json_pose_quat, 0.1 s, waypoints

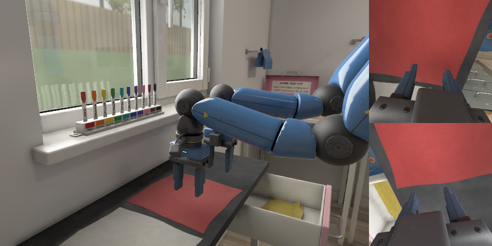R 551 40 842, 2 -1 -100, 100 -5 2, 53. L 562 223 843, 2 -1 -100, -100 5 -2, 53. Base. Camera 260 771 1163, 48 -84 -23, -87 -50 0
{"right": {"position": [0.551, 0.040, 0.842], "rotation": [0.009, 0.725, 0.689, 0.002], "gripper": 0.053}, "left": {"position": [0.562, 0.223, 0.843], "rotation": [0.004, -0.691, 0.723, -0.009], "gripper": 0.053}, "base": [0.000, 0.000, 0.000]}

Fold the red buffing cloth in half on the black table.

{"right": {"position": [0.566, 0.052, 0.833], "rotation": [0.030, 0.718, 0.695, 0.026]}, "left": {"position": [0.578, 0.235, 0.833], "rotation": [0.029, -0.695, 0.717, -0.031]}, "base": [0.000, -0.001, 0.000]}
